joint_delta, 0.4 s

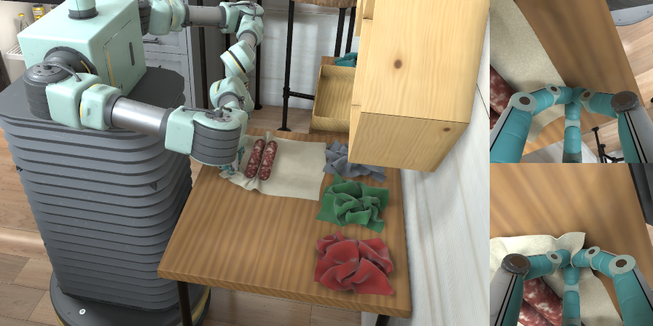R joints 86 12 -104 114 -129 94 136, 368 9 12, 0 0 -100, -50 87 0, 0, tips 0 -9 143, 7 4 143, -7 4 142. L joints 76 42 -91 132 -140 108 -125, 355 161 25, 0 0 -100, -100 0 0, 0, tips 0 7 143, 5 -2 143, -6 -2 143. Torso joints 261. Base. Camera 618 -999 846, -16 77 -62, 98 20 0

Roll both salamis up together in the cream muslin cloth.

R500498501495501499498505t500514491i481489486m518490487 L500500500500500500500509t500487493i481510485m519509486 B500500500
